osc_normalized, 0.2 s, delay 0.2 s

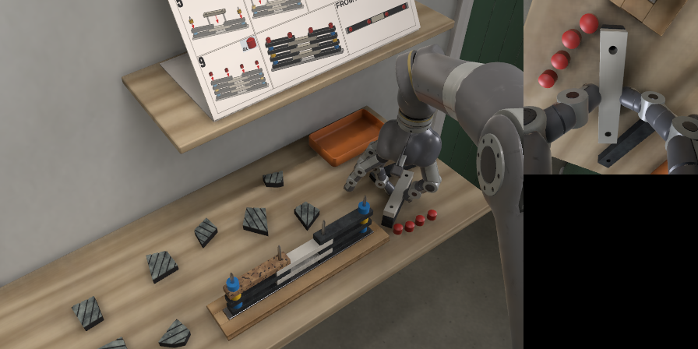R 732 -99 51, 1 1 -100, 62 79 2, 15, tips 0 -21 174, 30 94 176, 0 17 177, -30 95 176. Base. Camera 64 249 847, 69 -7 -72, -17 -98 -6

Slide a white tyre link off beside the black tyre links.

[0.001, 0.000, -0.007, 0.000, 0.000, 0.000, 1.00, 0.000, -0.086, 0.052, 0.000, 0.000, 0.000, 0.000, 0.118, 0.089, 0.000, 0.000, 0.000, 0.000, 0.000, 0.000]
